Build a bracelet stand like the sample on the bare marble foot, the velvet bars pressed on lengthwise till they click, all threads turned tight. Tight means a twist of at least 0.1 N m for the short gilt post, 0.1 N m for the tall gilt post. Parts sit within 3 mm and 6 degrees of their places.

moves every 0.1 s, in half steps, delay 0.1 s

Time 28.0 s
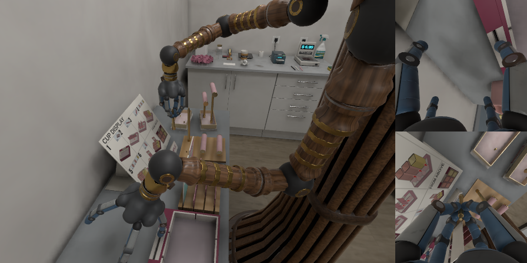C535 R471628481500600500596500471007t500486678i513500679m500513678r487500679e541537557 L449650341453588498588547509195t500610679i610500679m500390679r390500679e580621363

R515504601500496502500e560488535
R522510598502496501500
R528516596502496500500
R531522593
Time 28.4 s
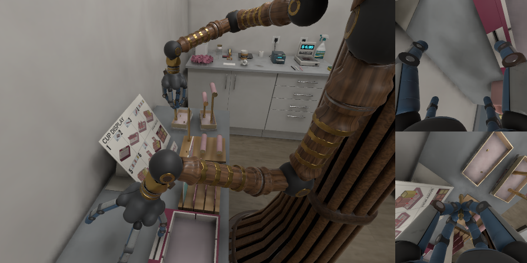C535 R473629504500600500596500474007t500486678i513500679m500513678r487500679e555533565 L449650341453588498588547509195t500610679i610500679m500390679r390500679e579621363

R536526588
R538528579e556500517
R529524559
R519518535
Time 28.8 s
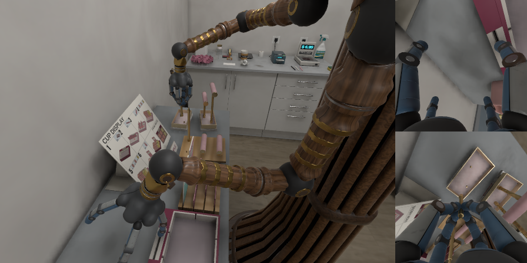C535 R480635525500600500597500475007t500486678i513500679m500513678r487500679e569534571 L450650341453588498588547509195t500610679i610500679m500390679r390500679e579621363

R509510512
hold
R501498498
R501498498500498500500
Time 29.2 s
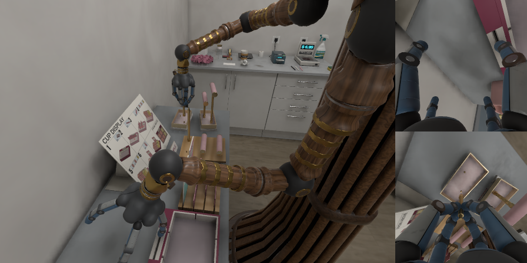C535 R483638529500600500597500475007t500486678i513500679m500513678r487500679e572534571 L449650341453588498588547509195t500610679i610500679m500390679r390500679e579621363

hold
hold
R501508498
R500522498
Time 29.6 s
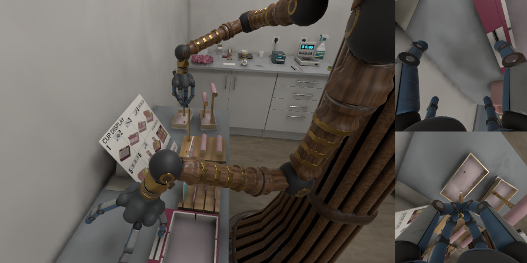C535 R483638530500600500597500475007t500486678i513500679m500513678r487500679e572534571 L449650341453588498588547509195t500610679i610500679m500390679r390500679e579621363

R500528498
R502526500
R502520500
R501514498
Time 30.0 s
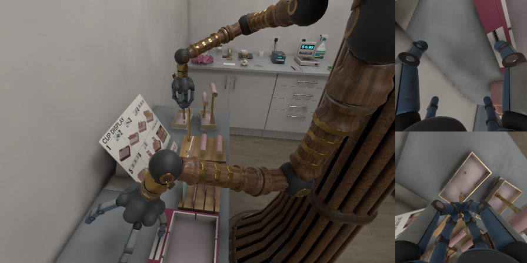C535 R482644530501600500597499476007t500486678i513500679m500513678r487500679e572538570 L449650341453588498588547509195t500610679i610500679m500390679r390500679e579621363

R501510498
R501508498
R501508498
R503508497i477498485m501480488r523501486
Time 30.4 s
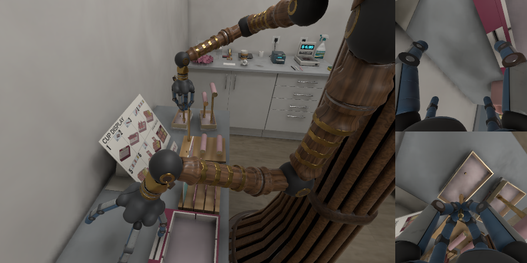C535 R482647530500600500597500476007t500486678i513500679m500513678r487500679e571540570 L449650341453588498588547509195t500610679i610500679m500390679r390500679e579621363

R503510497
R502510500
hold
hold
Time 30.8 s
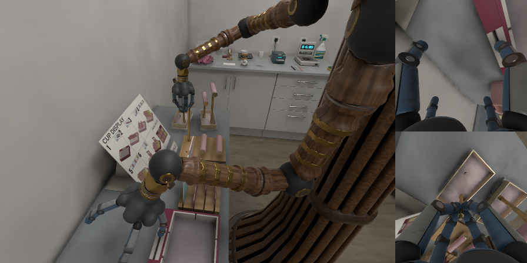C535 R483649530501600500597499475007t500487678i513501679m500513679r487501679e571541569 L449650341453588498588547509195t500610679i610500679m500390679r390500679e579621363

R500500498
hold
hold
R501500498
R503500497500508502500
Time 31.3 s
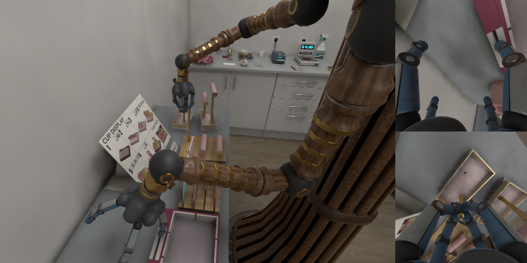C535 R483649530500600500597500475007t500487678i513501679m500513679r487501679e571541569 L450650341453588498588547509195t500610679i610500679m500390679r390500679e579621363

R503500495500542502500
R501500496500580500500e511530493
R501500498500596500500
R501500498500600500500
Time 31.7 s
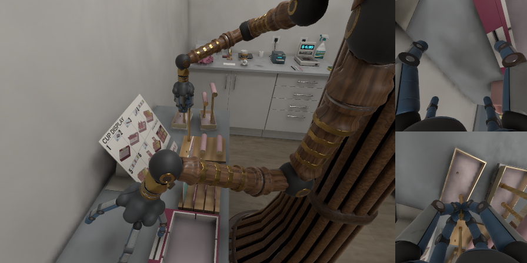C535 R483649530500600500579500439007t500487678i513500679m500513678r487501679e574545569 L449650341453588498588547509195t500610679i610500679m500390679r390500679e579621363

R501498498500600500500
R501500496500600500500
R501500496500600500500
R501498498500600500500e512544481
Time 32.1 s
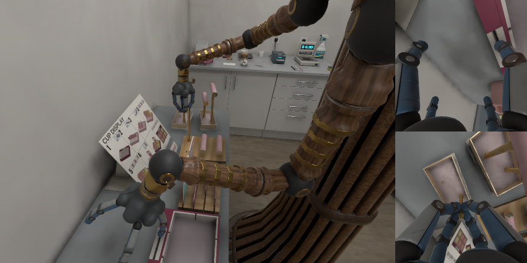C535 R483650530500600500514500401007t500487678i513500679m500513678r487500679e578555566 L449650341453588498588547509195t500610679i610500679m500390679r390500679e579621363

R501500498502600500500
R501500496502602500500
R501498498500604500500
R501498498500604500500
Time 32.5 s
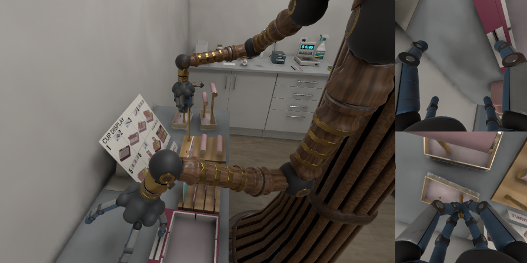C535 R483650530500600500440500420007t500486678i513500679m500513678r487500679e582566561 L449650341453588498588547509195t500610679i610500679m500390679r390500679e579621363

R501500498500604500500e506552466
R501498498500604500500
R501498498500604500500
R501498498502604500500
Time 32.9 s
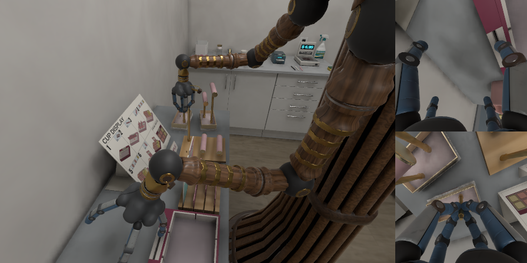C535 R483650530500600500401500488007t500487678i513500679m500513678r487500679e585578553 L450650341453588498588547509195t500610679i610500679m500390679r390500679e579621363

R501498498502604500500e499550453
R501498496500602500500
R501498496500602500500
R501498496502604500500e493548446
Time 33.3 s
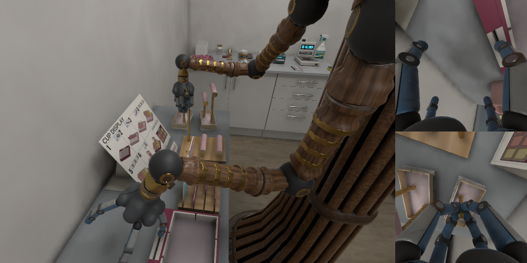C535 R483650530500600499422500562007t500487678i513500679m500513678r487500679e586590542 L449650341453588498588547509195t500610679i610500679m500390679r390500679e579621363

R501498496502604500500t500513492m500480487r523499485
R501498498500604502500e490542443
R501498498500604502500
R501498496502602500500e484534444
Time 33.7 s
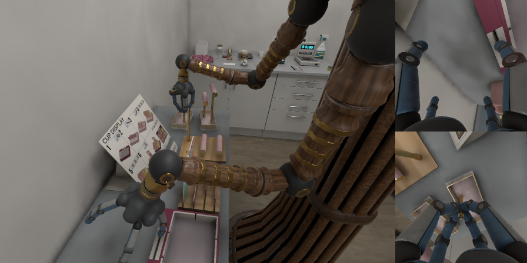C535 R483650530499600499491501600007t500486678i513500679m500513678r487500679e585601529 L449650341453588498588547509195t500610679i610500679m500390679r390500679e579621363

R501498496502602500500
R501498496502604500500e484524450
R501498496502604500500
R501498496502602500500e483518457
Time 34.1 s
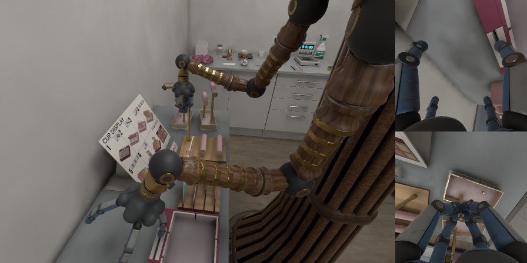C535 R483650530500600500566500575007t500486678i513500679m500513678r487500679e582608517 L449650341453588498588547509195t500610679i610500679m500390679r390500679e579621363

R501498496500602502500
R501498496500602502500e485512465
R499498496502576500500
R499498496502532500500
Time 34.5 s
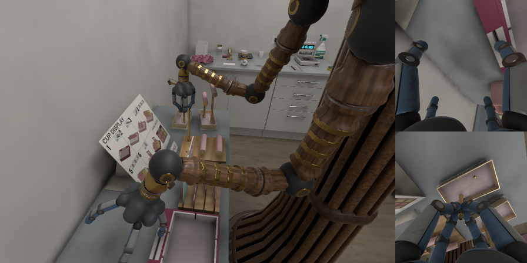C535 R483650530500600499600501509007t500486678i513500679m500513678r487500679e580612507 L449650341453588498588547509195t500610679i610500679m500390679r390500679e579621363

hold
hold
Rt500510494i483500489m499486492r516500490
R501498498500494500500t500503498i495500497m500496498r505500497
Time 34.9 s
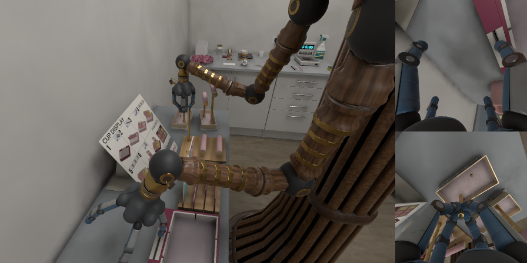C535 R483650530500600500600500501007t500486678i513500679m500513678r487500679e579612505 L450650341453588498588547509195t500610679i610500679m500390679r390500679e579621363

R501498498500486500500t500499500i501500500m500501500r499500500
R501498498500478500500t500499500i501500500m500501500r499500500
R501498498500454500500t500498500i501499500m500502500r498500500
R501498498500428500500t500498500i502499500r498500500e508490531
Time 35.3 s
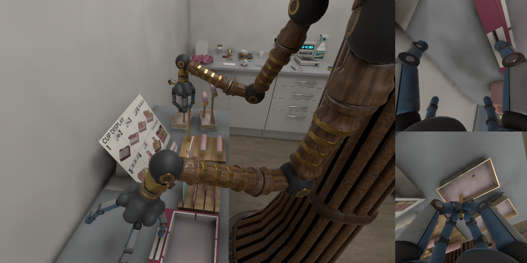C535 R483650529500600500599500516011t500484679i516501680m500515679r485500679e579612506 L449650341453588498588547509195t500610679i610500679m500390679r390500679e579621363

R501498498500410500500t500496500i505499500m500504500r495500500
R502498500500402500500i505500499m500505500e511480547
R502498500500398500500i503500499m500504500
R502496500500396500500e513474554
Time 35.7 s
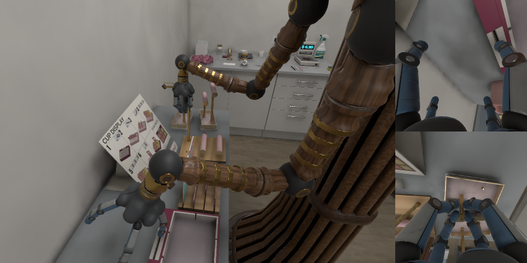C535 R483650530500600501565499576019t500480679i520500679m500519679r481500679e581609514 L449650341453588498588547509195t500610679i610500679m500390679r390500679e579621363

R501496498498396500500
R502498500498396500500e510464559
R502498500498396500500
R502496500500396500500e507456562
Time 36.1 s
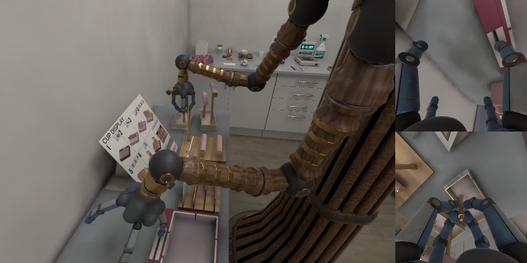C535 R483650529500600501490499599021t500480679i521500678m500520679r480500679e584603526 L449650341453588498588547509195t500610679i610500679m500390679r390500679e579621363

R501496498500396500500
R501496498498396500500e501450562
R501496498498398500500
R502496500500398500500
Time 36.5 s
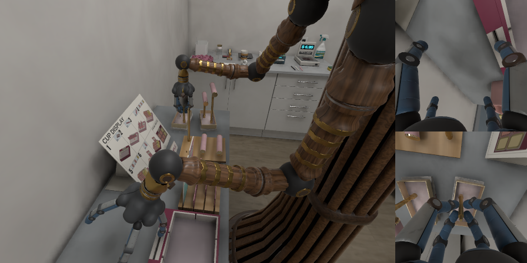C535 R483650529500600501421499561021t500480679i521500678m500520679r480500679e586593539 L449650341453588498588547509195t500610679i610500679m500390679r390500679e579621363

R501498498500396500500e493442553
R501498498498396499500
R502496500498396499500
R502496500498396500500
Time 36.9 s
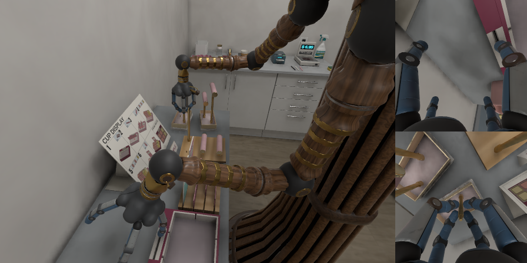C535 R483650529500600500401500486021t500480679i521500678m500520679r480500679e585581551 L449650341453588498588547509195t500610679i610500679m500390679r390500679e579621363

R501496498500396500500e485442541
R501496498500396500500
R501496498500398500500
R501498498500402500500
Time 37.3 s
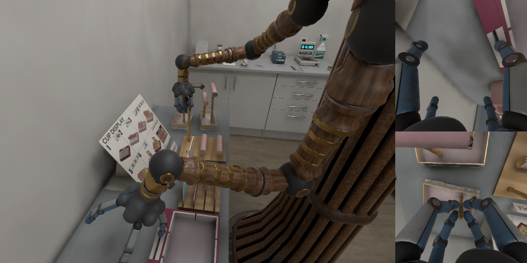C535 R483650530500600501442501419021t500480679i521500678m500520679r480500679e582569559 L449650341453588498588547509195t500610679i610500679m500390679r390500679e579621363

R501498498498402500500e481446525
R501496498498402500500
R502496500500402500500
R501498498500400500500
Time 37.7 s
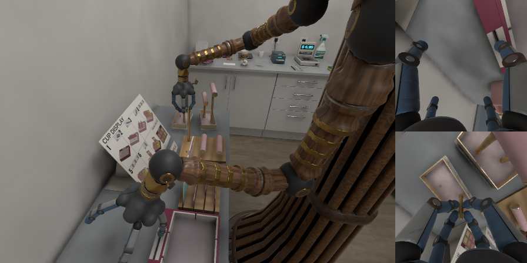C535 R483650529500600500514500401021t500480679i521500678m500520679r480500679e578557565 L449650341453588498588547509195t500610679i610500679m500390679r390500679e579621363

R502496500500400500500
R501496498500402500500
R501498498500428500500e483466508
R501498498500470500500
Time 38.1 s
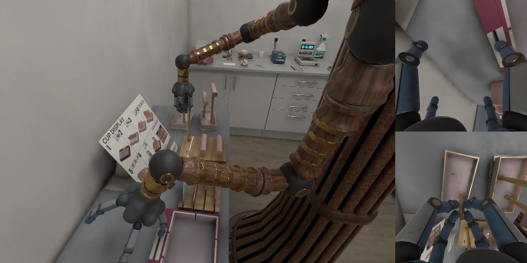C535 R483650529500600500577500437021t500480679i521500678m500520679r480500679e574547568 L449650341453588498588547509195t500610679i610500679m500390679r390500679e579621363

R502496500500494500500
R503498497
Rt500501500r501500500
Rt500505500i496500500m500495500r505500500
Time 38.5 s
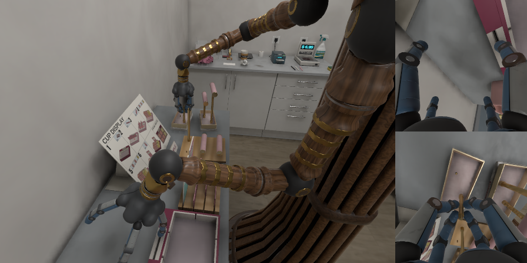C535 R483650530500600500582500442021t500480679i521500678m500520679r480500679e573545568 L449650341453588498588547509195t500610679i610500679m500390679r390500679e579621363

hold
R501496498500502502500t500505500i496500500m500495500r506500500
Rt500505500i495500500m500495500r506500500
R501498498500504500500t500500499i495500500m500495500r506500500
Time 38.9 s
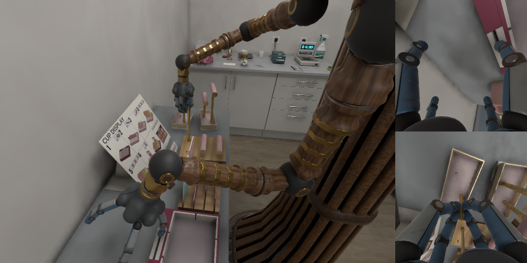C535 R483650530500600500581501442011t500485679i517500679m500516679r485500680e574545568 L449650341453588498588547509195t500610679i610500679m500390679r390500679e579621363

R501498498500506500500t500499499i498500500m500499499r501500499
R501500498500512500500t500508496i492500495m500491495r510500494
R502500500500518500500t500514493i484501489m500483489r518500488
R502498500500538500500t500512494i485501490m500484490
